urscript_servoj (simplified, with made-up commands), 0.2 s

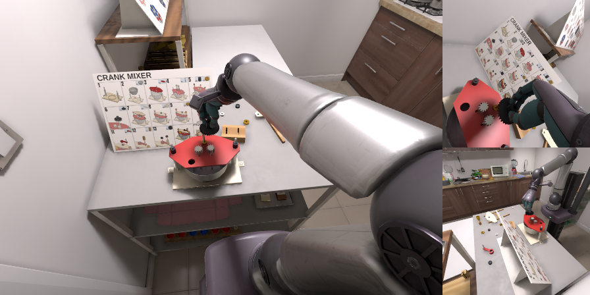R joints -10 -5 1 111 19 41 -31, 450 133 217, 0 0 -100, 85 52 0, 11, tips 15 32 124, 24 59 126, 6 57 125, -10 42 56, -22 42 51. Torso joints 614. Base. Camera 16 146 633, 62 -7 -78, -11 -99 0
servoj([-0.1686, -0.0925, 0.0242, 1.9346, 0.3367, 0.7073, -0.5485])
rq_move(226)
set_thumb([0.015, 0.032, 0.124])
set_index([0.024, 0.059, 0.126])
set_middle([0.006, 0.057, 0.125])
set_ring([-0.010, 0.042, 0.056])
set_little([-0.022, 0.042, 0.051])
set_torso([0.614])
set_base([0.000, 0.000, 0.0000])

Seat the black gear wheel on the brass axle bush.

servoj([-0.1862, -0.0787, 0.0803, 1.9250, 0.2586, 0.6649, -0.3991])
rq_move(255)
set_thumb([0.017, 0.042, 0.121])
set_index([0.023, 0.052, 0.124])
set_middle([0.006, 0.054, 0.124])
set_ring([-0.010, 0.043, 0.056])
set_little([-0.021, 0.042, 0.051])
